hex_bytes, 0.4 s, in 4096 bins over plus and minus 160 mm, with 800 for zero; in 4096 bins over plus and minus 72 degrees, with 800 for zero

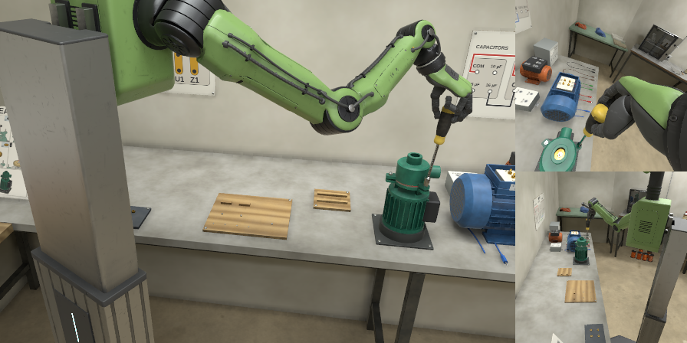R 480 382 1061, 8 98 19, 92 0 -40, 25, tips 15 24 124, 24 65 126, 7 61 125, -10 40 60. Base. Camera 767, 1 46 89, 100 -2 0

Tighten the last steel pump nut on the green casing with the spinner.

80C7907FD8048007F3E5E8008008008008008008008008008008187D8800800800
